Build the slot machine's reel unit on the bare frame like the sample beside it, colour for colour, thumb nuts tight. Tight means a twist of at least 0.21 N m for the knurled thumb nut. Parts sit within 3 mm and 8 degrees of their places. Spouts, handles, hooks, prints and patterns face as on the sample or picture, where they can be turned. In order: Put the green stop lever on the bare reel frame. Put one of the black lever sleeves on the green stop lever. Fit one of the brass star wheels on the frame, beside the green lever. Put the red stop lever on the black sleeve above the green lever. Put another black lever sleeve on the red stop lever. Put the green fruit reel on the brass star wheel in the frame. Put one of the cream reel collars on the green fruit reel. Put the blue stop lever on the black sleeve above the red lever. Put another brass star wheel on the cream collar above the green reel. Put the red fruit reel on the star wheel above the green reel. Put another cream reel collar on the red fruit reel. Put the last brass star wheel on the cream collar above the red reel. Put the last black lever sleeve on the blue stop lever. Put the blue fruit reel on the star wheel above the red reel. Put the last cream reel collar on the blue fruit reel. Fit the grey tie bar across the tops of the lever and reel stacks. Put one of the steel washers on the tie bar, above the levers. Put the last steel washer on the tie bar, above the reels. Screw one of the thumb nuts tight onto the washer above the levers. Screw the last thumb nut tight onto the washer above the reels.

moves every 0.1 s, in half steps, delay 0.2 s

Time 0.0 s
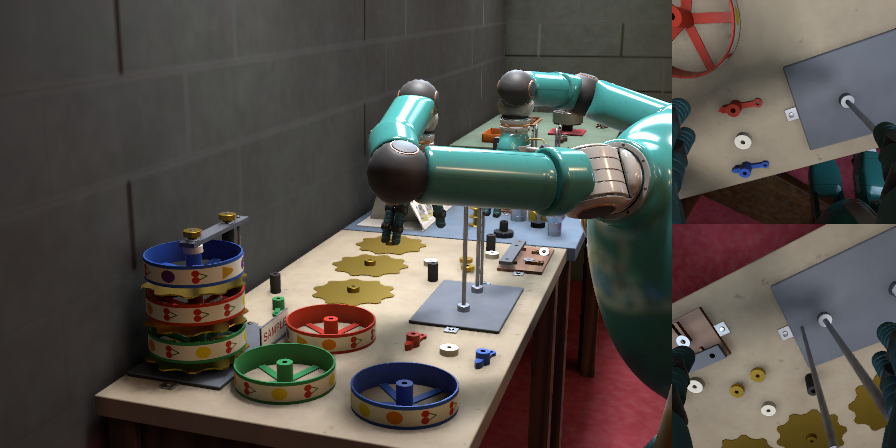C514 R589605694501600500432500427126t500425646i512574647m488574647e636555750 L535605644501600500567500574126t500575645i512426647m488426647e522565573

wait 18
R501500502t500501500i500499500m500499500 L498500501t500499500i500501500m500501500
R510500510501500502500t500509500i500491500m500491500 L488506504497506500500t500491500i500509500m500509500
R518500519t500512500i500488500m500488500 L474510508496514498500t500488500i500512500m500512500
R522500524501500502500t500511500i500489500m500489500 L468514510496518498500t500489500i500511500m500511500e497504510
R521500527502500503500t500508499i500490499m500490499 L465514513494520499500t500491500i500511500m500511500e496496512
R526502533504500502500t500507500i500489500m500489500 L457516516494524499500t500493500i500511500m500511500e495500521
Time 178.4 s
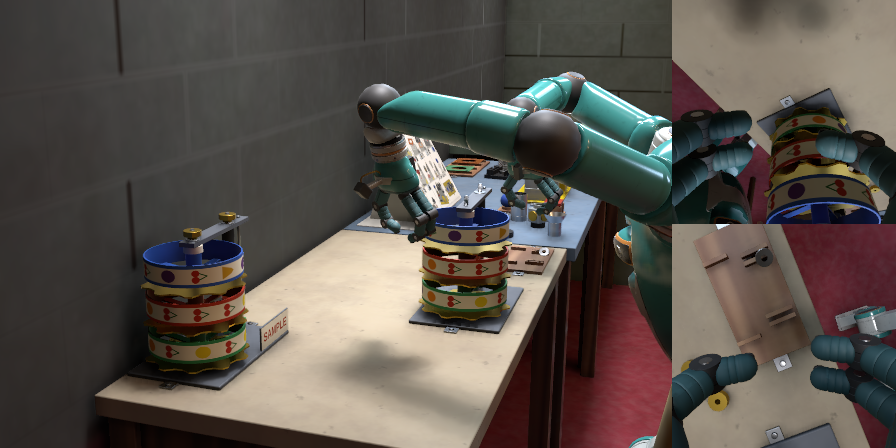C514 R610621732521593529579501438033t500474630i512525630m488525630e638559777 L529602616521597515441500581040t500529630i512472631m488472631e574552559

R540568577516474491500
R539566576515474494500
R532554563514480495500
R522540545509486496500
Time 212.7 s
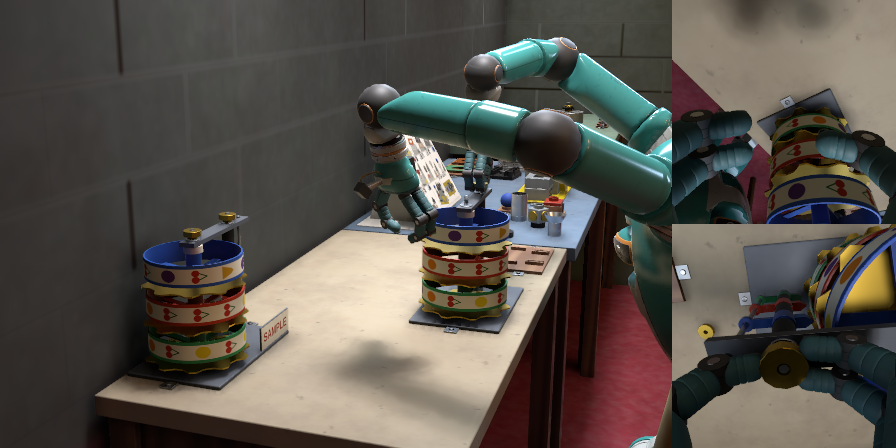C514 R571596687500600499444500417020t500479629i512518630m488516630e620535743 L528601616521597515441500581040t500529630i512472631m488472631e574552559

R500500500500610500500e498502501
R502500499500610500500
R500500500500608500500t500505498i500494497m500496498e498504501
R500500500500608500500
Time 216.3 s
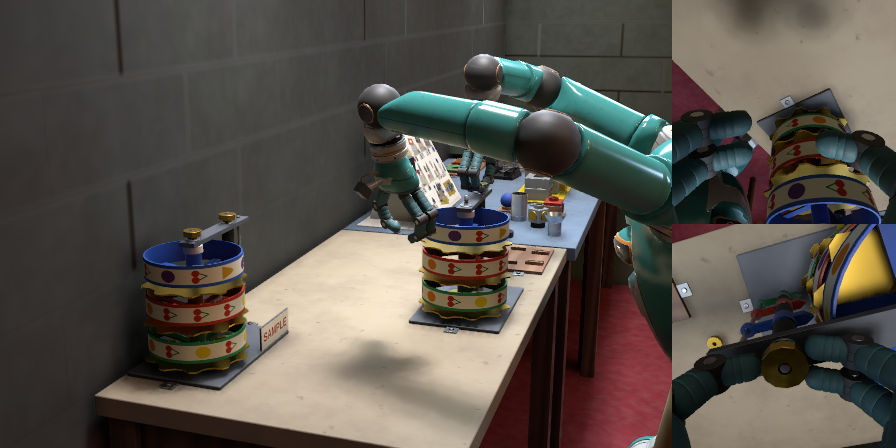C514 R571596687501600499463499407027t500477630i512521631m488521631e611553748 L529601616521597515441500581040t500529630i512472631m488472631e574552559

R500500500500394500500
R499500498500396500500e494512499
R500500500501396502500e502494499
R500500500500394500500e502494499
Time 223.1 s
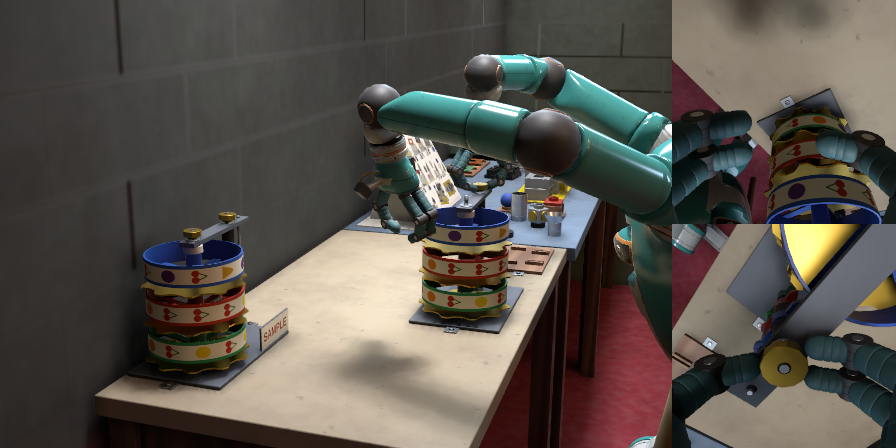C514 R571597688500600500411500454027t500477630i512521631m488521631e614547747 L529601616521597515441500581040t500529630i512472631m488472631e574552559

R500500500500388500500e491518501
R500500500500388500500
R500500500500388500500
R498500501500390500500e490522500
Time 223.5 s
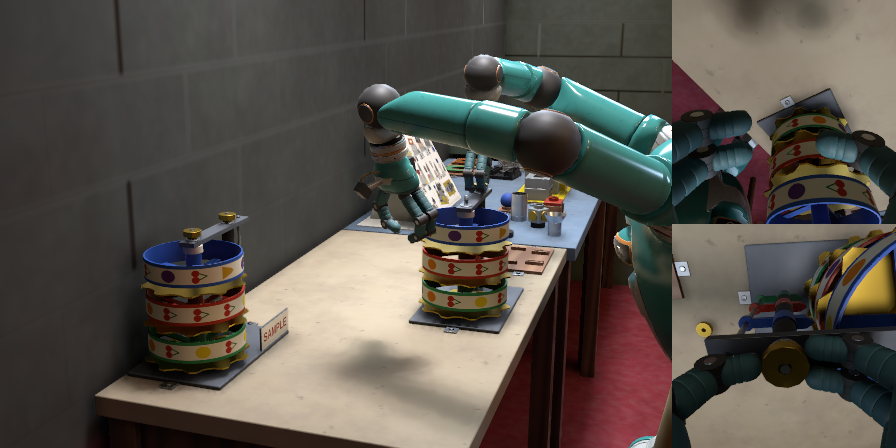C514 R571597688500600499484499401027t500477630i512521631m488521631e612553748 L529601616521597515441500581040t500529630i512472631m488472631e574552559

R499500498500390500500
R499500498500388500500e493512497
R500502500500388500500e502494499
R500500500501388502500
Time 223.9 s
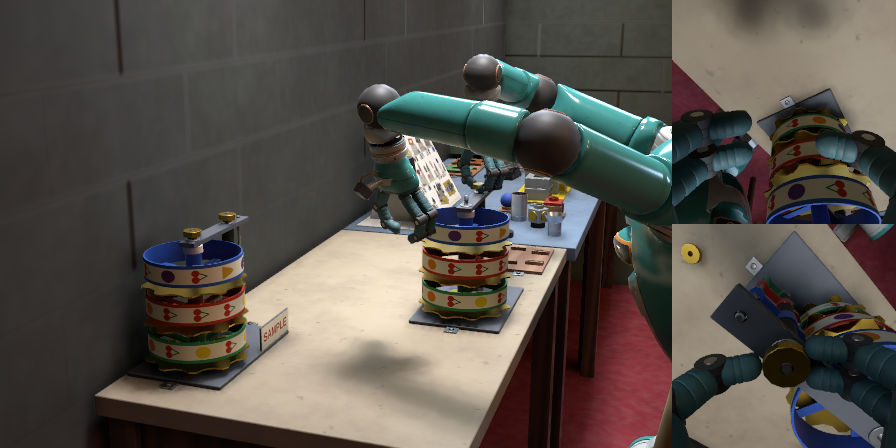C514 R571597687501600499562499421027t500477630i512521631m488521631e610557748 L529601616521597515441500581040t500529630i512472631m488472631e574552559

R500500500501388502500e502496499
R500500500500388500500e502494499
R500498500500388500500
R500500500500388500500e493518500
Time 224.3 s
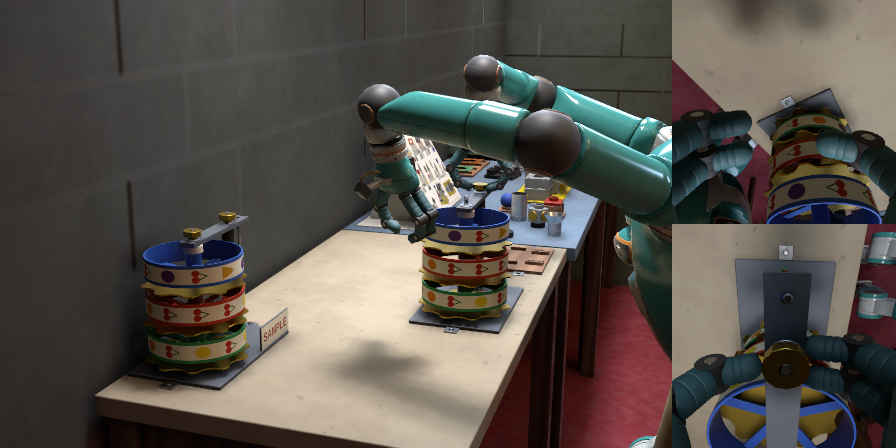C514 R571597688501600500600499492027t500477630i512521631m488521631e610556748 L529601616521597515441500581040t500529630i512472631m488472631e574552559

R500502500500396500500
R500500500500434500500
hold
hold
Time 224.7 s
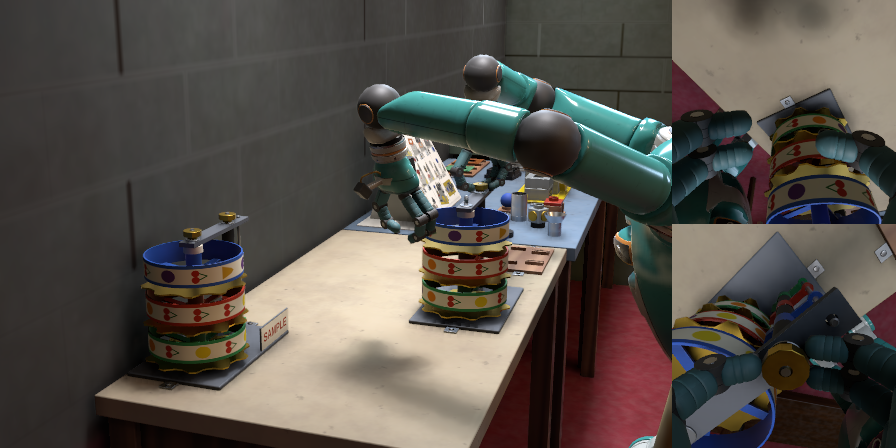C514 R571597688501600500577500563027t500477630i512521631m488522631e608559748 L528601616521597515441500581040t500529630i512472631m488472631e574552559

hold
R499500498500528500500t500505500i500495500m500495500
R499500498500556500500e504488499
R500500500500582500500t500502500i500495500m500495500
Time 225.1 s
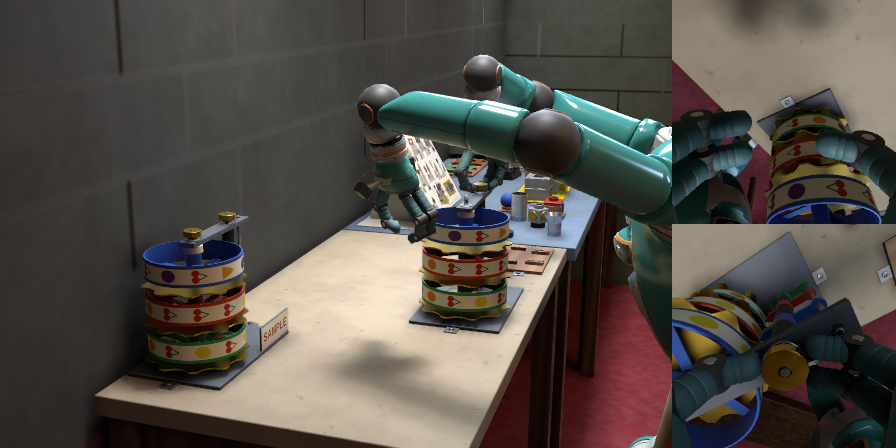C514 R571597688501600500576500565027t500477630i512521631m488521631e608559747 L529601616521597515441500581040t500529630i512472631m488472631e574552559

R501500502500598500500t500501499i500499499m500499499e508480501
R500500500500606500500t500504497i500497498m500497498
R500500500500608500500t500508495i500494496m500494496e510478500
R500500500500608500500t500509495
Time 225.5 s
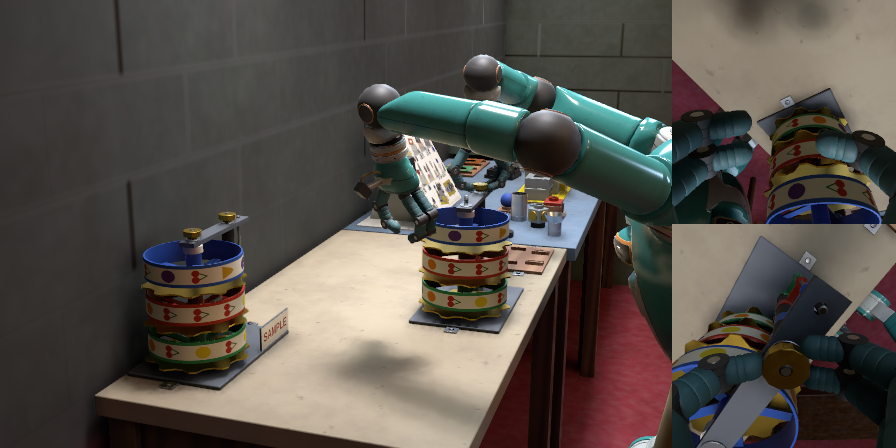C514 R571597688501600500598499517023t500479630i512519631m488519631e610556748 L529601616521597515441500581040t500529630i512472631m488472631e574552559

R500498500500606500500i500493497m500493497e512474499
R500498500500606500500
R500498500500608500500
R500498500500608500500e510478498
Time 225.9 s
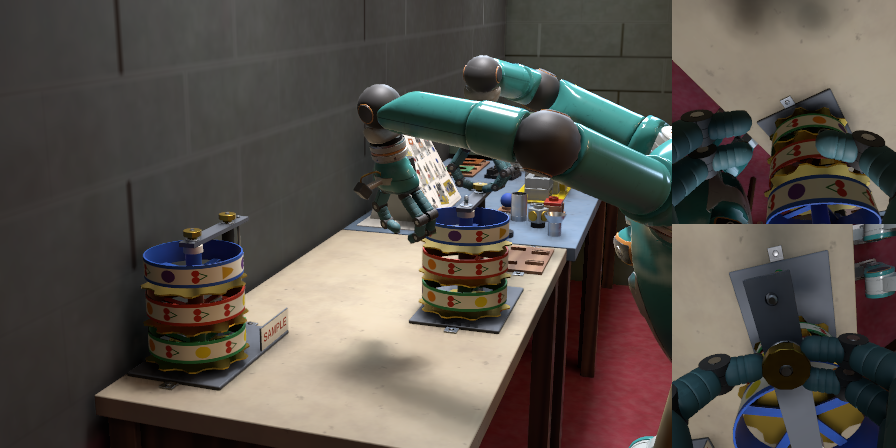C514 R571597688501600500581499442021t500480629i512518630m488518630e612552748 L529601616521597515441500581040t500529630i512472631m488472631e574552559

R500498500500608500500t500506498i500495499m500496499
R500498500500608500500t500506497i500494498e511476495
R500498500500606500500t500507497m500495498
R499500498500606500500t500508496i500493497m500494497e511474492
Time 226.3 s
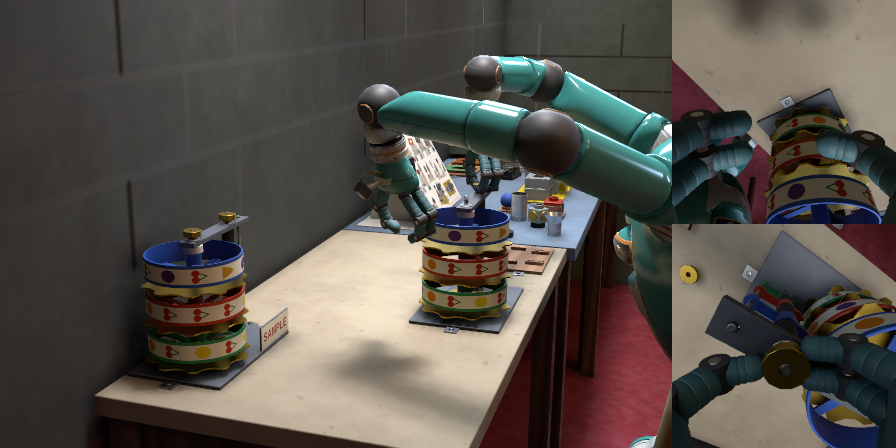C514 R571597688501600499516499401021t500480629i512519630m488518630e614547747 L529601616521597515441500581040t500529630i512472631m488472631e574552559

R499500498500608500500
R499498498500608500500
R499498498500608500500e512474489
R499500498500608500500
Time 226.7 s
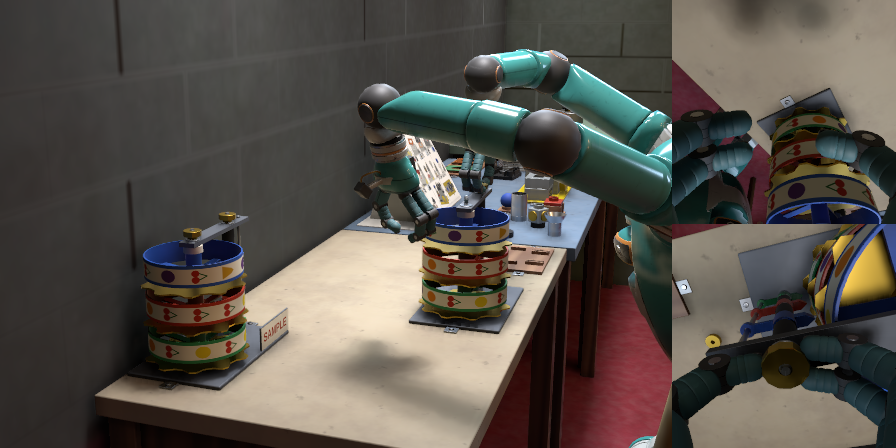C514 R571597688501600499433500426021t500480629i512518631m488517630e617541746 L529601616521597515441500581040t500529630i512472631m488472631e574552559

R499500498500608500500e512472486
R497498500500606500500
R497498500500606500500
R497500500500608500500e503494493
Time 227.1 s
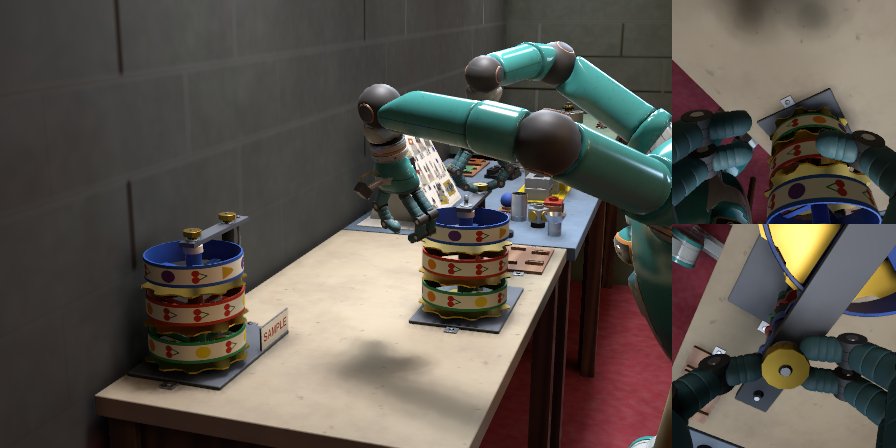C514 R571597687501600499400501496021t500480630i512518630m488517630e620536743 L529601616521597515441500581040t500529630i512472631m488472631e574552559

R497500500500608500500e497504500
R497498500500608500500
R497498500500608500500e497502500
R497500500500608500500
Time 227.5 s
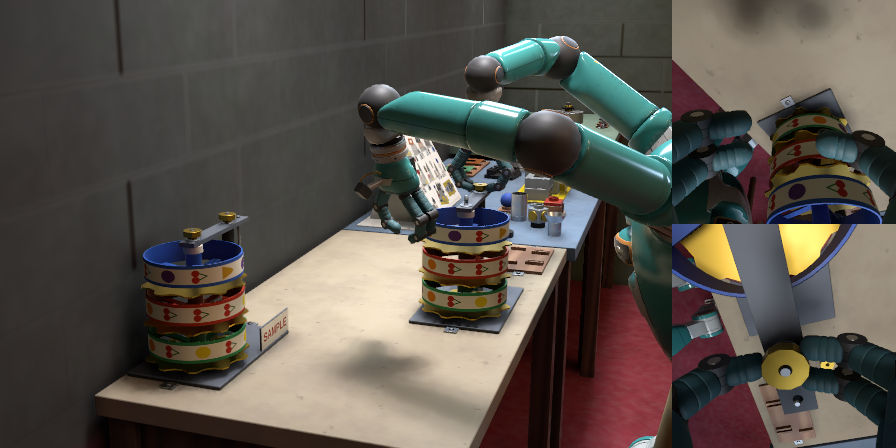C514 R571597687501600499427501568021t500479630i512518630m488517630e620534743 L529601616521597515441500581040t500529630i512472631m488472631e574552559

R498500501500606500500
R498498501502606499500
R498498501502600499500e512476482
R498500501500564500500
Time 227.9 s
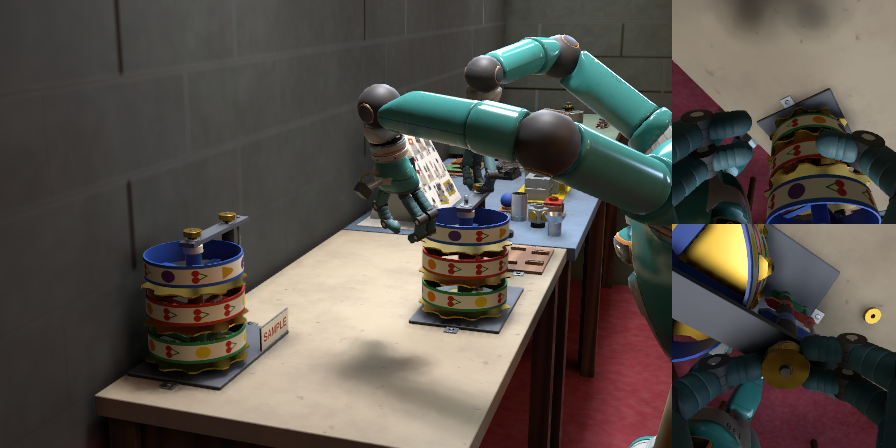C514 R571597687500600499487501599021t500480630i512518630m488518630e621533742 L529601616521597515441500581040t500529630i512472631m488472631e574552559

hold
R498498501500504500500
hold
hold
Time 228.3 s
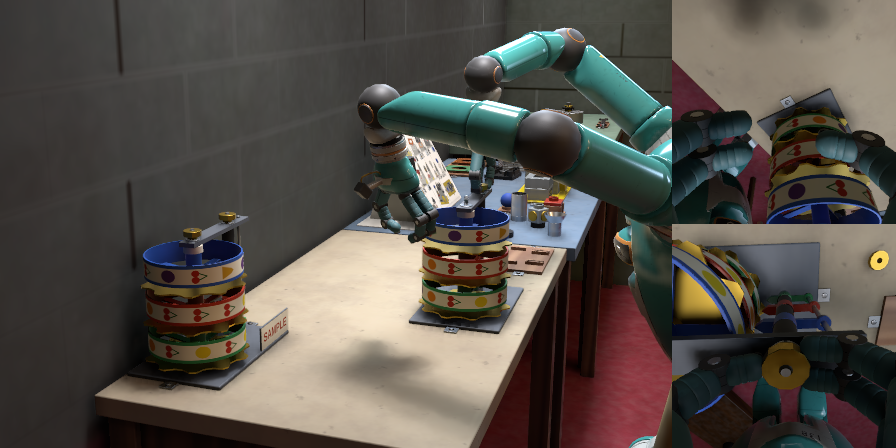C514 R571597687501600499535500594021t500480629i512518630m488518630e622530740 L529601616521597515441500581040t500529630i512472631m488472631e574552559

R498498501500496500500t500507497i500495498m500496499
R498498501500484500500t500502499i500498499m500499499
R498498501500448500500t500499500i500501500m500501500
R500500500500410500500t500498500i500502500m500502500e489522515
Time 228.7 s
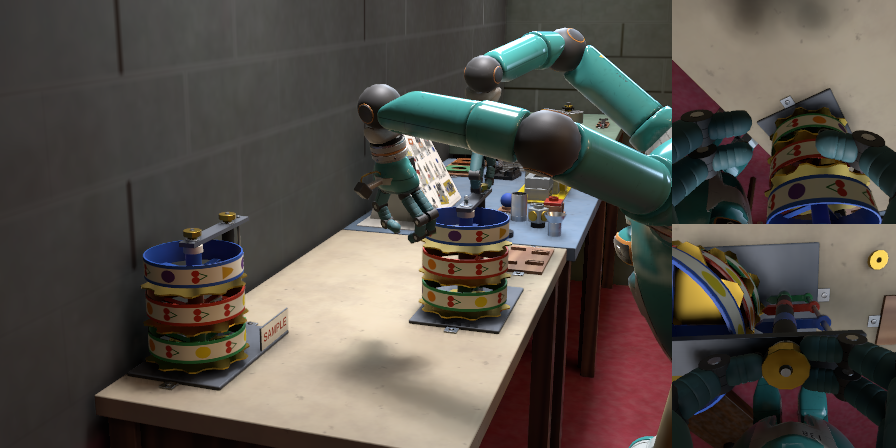C514 R571597687501600500533500594021t500480630i512518631m488518631e622531740 L529601616521597515441500581040t500529630i512472631m488472631e574552559

R500500500499390498500t500498500m500502500
R500500500500388500500e486526515
R500502500500388500500i500501500
R503502500500388500500e488524511
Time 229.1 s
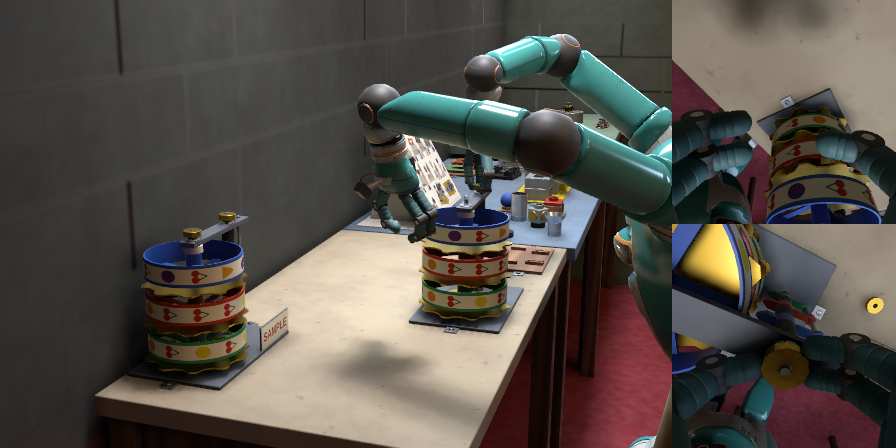C514 R571597687501600499469501595025t500477630i512520631m488520631e619536743 L529601616521597515441500581040t500529630i512472631m488472631e574552559

R501502502500390500500
R500498500500390500500m500501500
R500500500500388500500e489524508
R501500502500388500500
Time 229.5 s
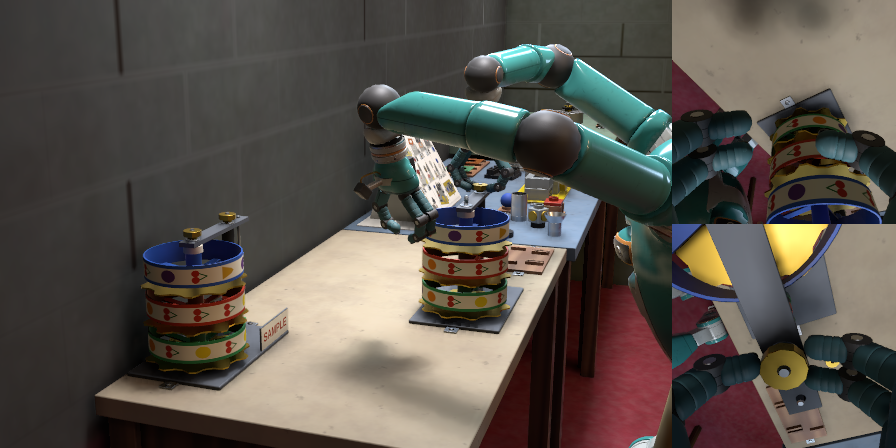C514 R571597687500600499414500551027t500477630i512521631m488520631e617540745 L529601616521597515441500581040t500529630i512472631m488472631e574552559

R500500503500388500500
R500500500502388499500e488522504
R500500500502388499500t500501500
R499500498500390500500
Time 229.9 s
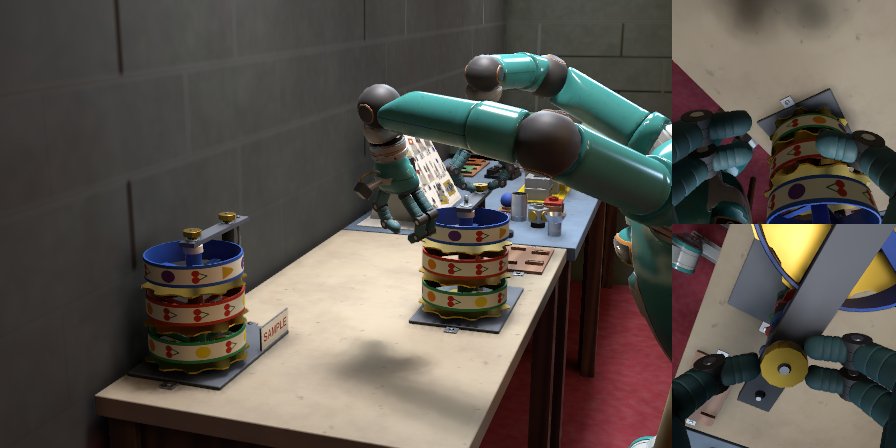C514 R571597688500600499408500462027t500477630i512521631m488521631e614547747 L529601616521597515441500581040t500529630i512472631m488472631e574552559

R498502501500390500500e491522504
R498500501500388500500
R500500500500388500500
R500502500500388500500e491522501
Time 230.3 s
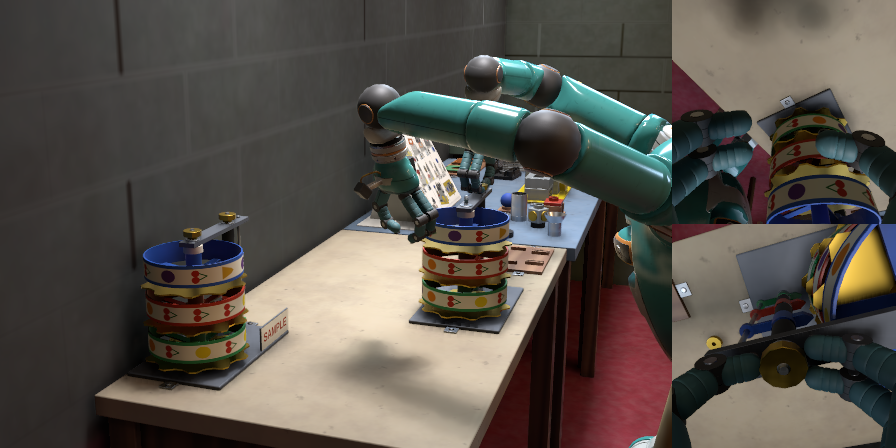C514 R571597688500600500465500406027t500477630i512521631m488521631e612552748 L528601616521597515441500581040t500529630i512472631m488472631e574552559

R500500500500388500500
R500500500500390500500e492516499
R499500498500390500500e493512497
R499500498500388500500e500494497
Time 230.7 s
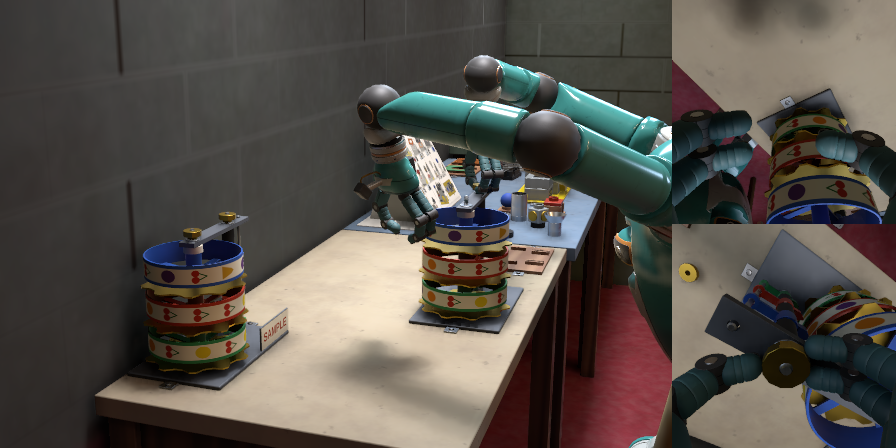C514 R571597688501600499545499411026t500477630i512521631m488521631e610556748 L529601616521597515441500581040t500529630i512472631m488472631e574552559

R500500500500388500500
R500496500500388500500e497506500
R500504500500388500500e499500498
R499500498500388500500
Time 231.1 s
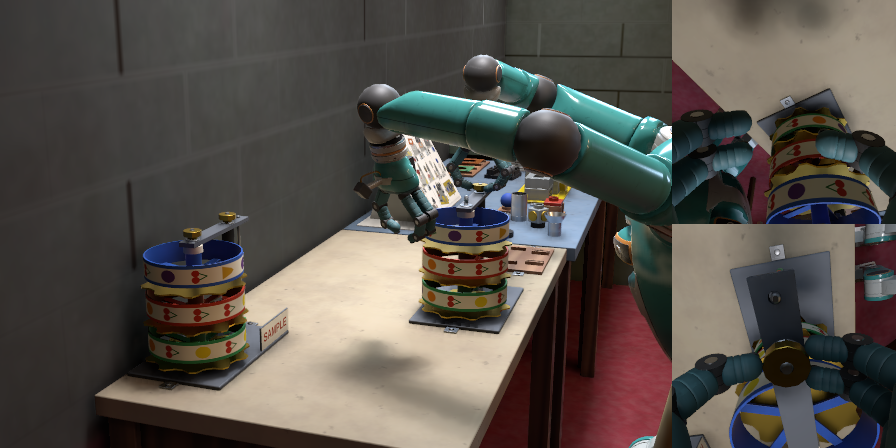C514 R571597688501600499596499472026t500477630i512521631m488521631e609557748 L529601616521597515441500581040t500529630i512472631m488472631e574552559

R502500499500388500500e497508500
R500500500498396501500
R500500500498434501500
R500500500
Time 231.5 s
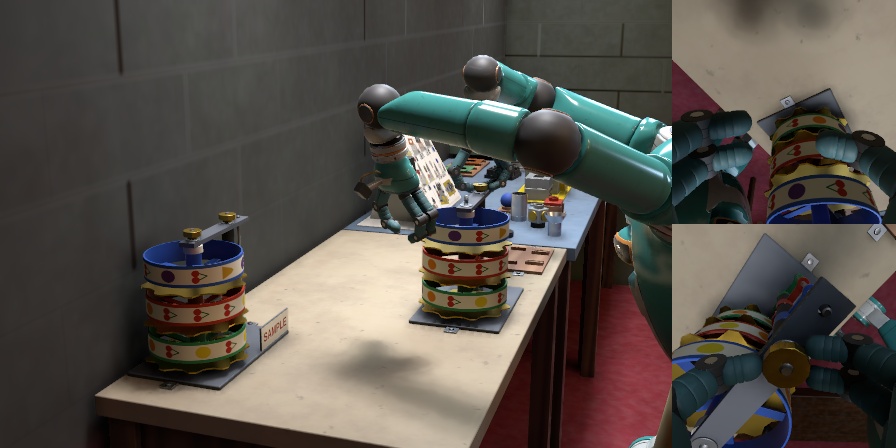C514 R571597687501600500590499543026t500477630i512521631m488521631e609558748 L529601616521597515441500581040t500529630i512472631m488472631e574552559

hold
hold
R500500500500528500500t500505500i500495500m500495500
R500500500500558500500
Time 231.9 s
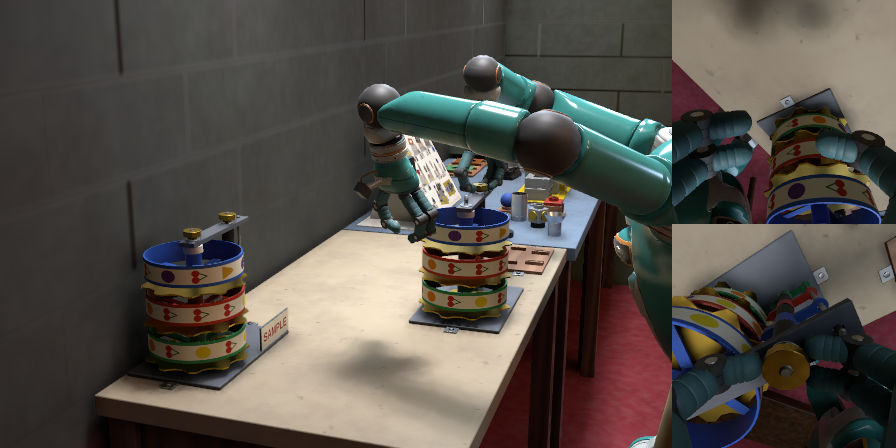C514 R571597687501600499574500567026t500477630i512521631m488521631e609559748 L529601616521597515441500581040t500529630i512472631m488472631e574552559

R500500500502582499500t500502500i500495500m500495500e506482498
R500500500502598499500t500501499i500498499m500499499
R500500500500606500500t500504496i500496497m500497497e510476500
R500500500500606500500t500508495i500494496m500494496
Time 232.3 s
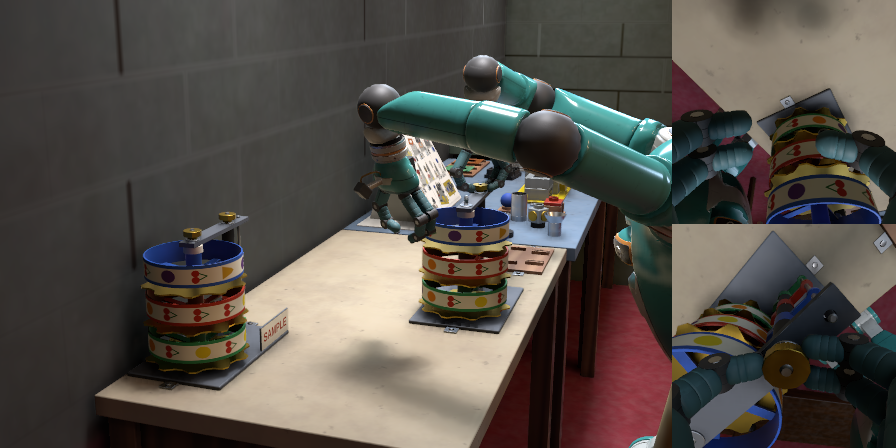C514 R571597687501600499593499536022t500479631i512519632m488519631e609557748 L529601616521597515441500581040t500529630i512472631m488472631e574552559

R500500500500606500500t500509495i500493496
R500498500500608500500m500493497e509478499
R500498500500608500500i500492497m500494498
R500498500500608500500e510476498
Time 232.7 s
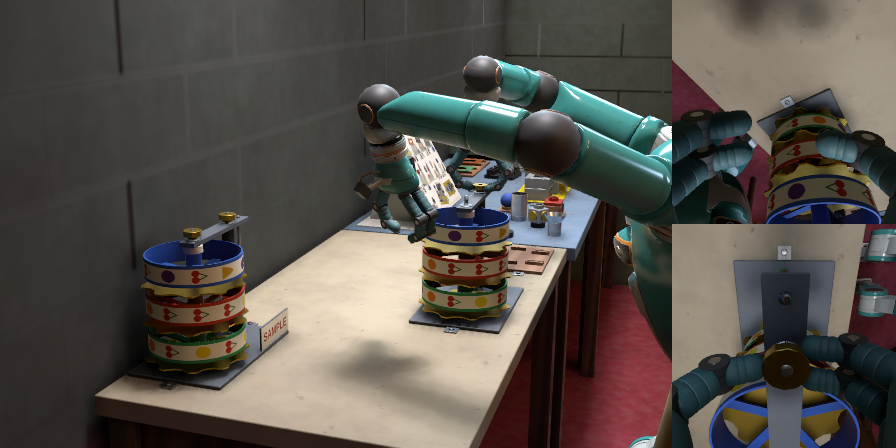C514 R571597688501600499587499451021t500480629i512519630m488518630e612552748 L528601616521597515441500581040t500529630i512472631m488472631e574552559

R500498500500608500500t500505498i500495498m500496499
R500498500500608500500e511476495
R500498500500608500500t500506497i500494497
R500498500500608500500t500507497m500495498e510476493
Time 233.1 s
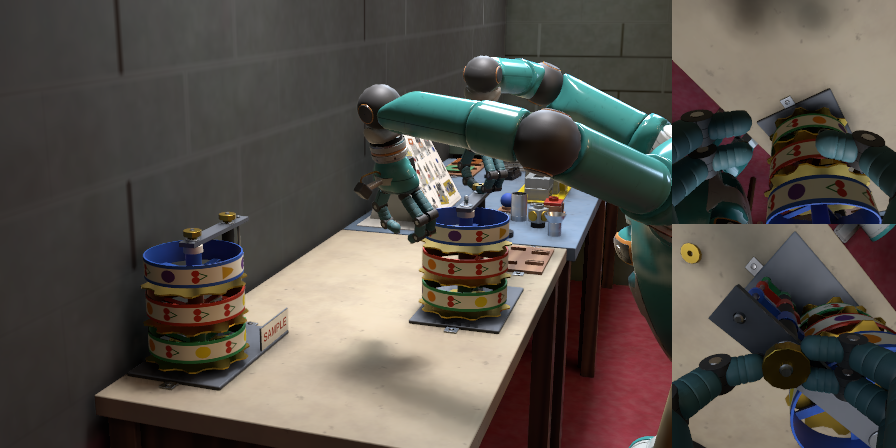C514 R571597688501600499526499403021t500480629i512519631m488518630e614547748 L529601616521597515441500581040t500529630i512472631m488472631e574552559

R499500498500608500500t500508496i500493496m500494497
R499500498500606500500e510474490
R499498498500606500500
R499498498500608500500i500493497e512474489
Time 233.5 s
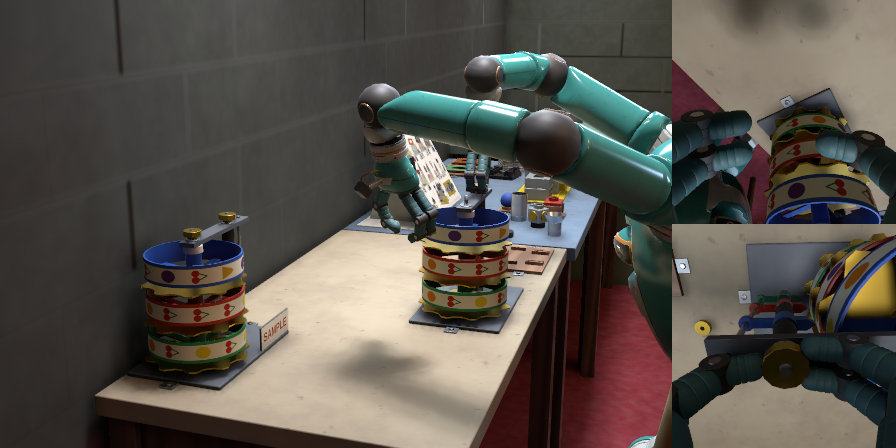C514 R571597688500600499458500409021t500480630i512518631m488517630e616544747 L529601616521597515441500581040t500529630i512472631m488472631e574552559

R499498498500608500500
R497498500500608500500e512474486
R497498500500608500500
R497498500500608500500
